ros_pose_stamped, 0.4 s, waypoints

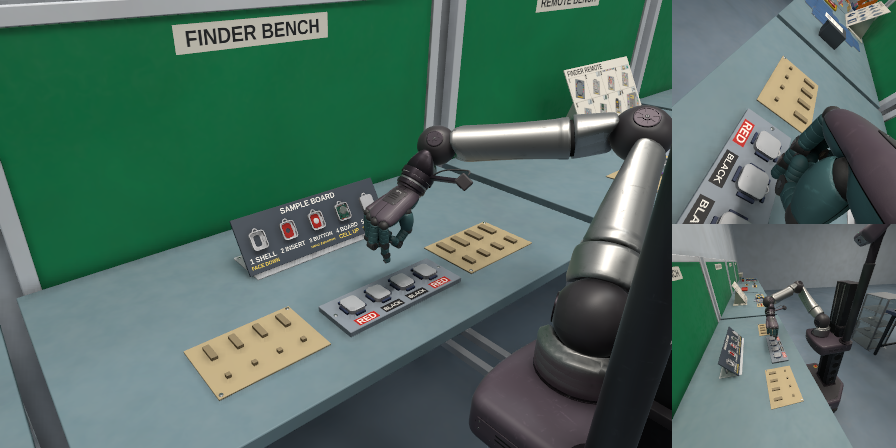R 432 80 100, 1 10 -99, 0 99 10, 0, tips 21 44 80, 17 48 124, 6 44 74, -10 40 66, -22 38 60. Base. Camera -222 682 625, 72 -53 -46, -60 -80 -1
pose: {position: {x: 0.4316, y: 0.0796, z: 0.0997}, orientation: {x: -0.001, y: 0.999, z: 0.051, w: 0.003}}
gripper: {position: 0.0000}
thumb: {thumb_x: 0.0211, thumb_y: 0.0440, thumb_z: 0.0802}
index: {index_x: 0.0172, index_y: 0.0482, index_z: 0.1243}
middle: {middle_x: 0.0060, middle_y: 0.0435, middle_z: 0.0744}
ring: {ring_x: -0.0099, ring_y: 0.0404, ring_z: 0.0662}
little: {little_x: -0.0219, little_y: 0.0383, little_z: 0.0602}
base: {forward: 0.0000, left: 0.0000, turn_left: 0.000}

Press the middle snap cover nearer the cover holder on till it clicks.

pose: {position: {x: 0.4213, y: 0.0058, z: 0.1266}, orientation: {x: -0.001, y: 1.000, z: 0.002, w: 0.001}}
thumb: {thumb_x: 0.0209, thumb_y: 0.0442, thumb_z: 0.0804}
index: {index_x: 0.0171, index_y: 0.0474, index_z: 0.1247}
middle: {middle_x: 0.0059, middle_y: 0.0433, middle_z: 0.0749}
little: {little_x: -0.0219, little_y: 0.0384, little_z: 0.0601}
base: {forward: 0.0000, left: 0.0002, turn_left: 0.000}
